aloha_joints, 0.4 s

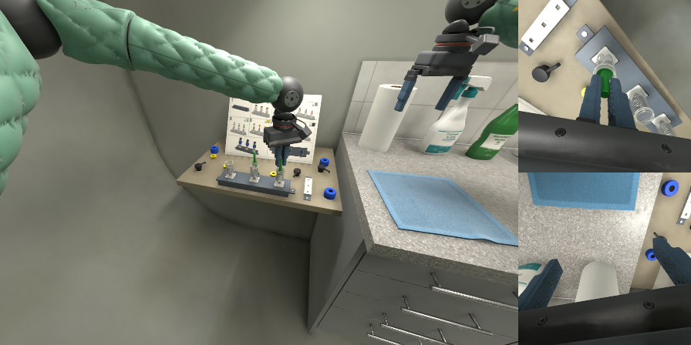R joints 133 74 -104 111 -69 111 -140, 599 -486 302, 0 0 -100, 0 100 0, 110. L joints 123 15 -111 108 117 -71 98, 631 -121 120, 0 0 -100, -27 96 0, 10. Torso joints 472. Camera 148 -12 427, 81 -6 -58, -8 -100 0
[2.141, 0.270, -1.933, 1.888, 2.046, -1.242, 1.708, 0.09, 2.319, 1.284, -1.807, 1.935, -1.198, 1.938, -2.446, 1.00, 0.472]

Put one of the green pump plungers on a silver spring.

[2.141, 0.270, -1.932, 1.887, 2.048, -1.245, 1.707, 0.19, 2.319, 1.284, -1.807, 1.936, -1.198, 1.938, -2.446, 1.00, 0.472]
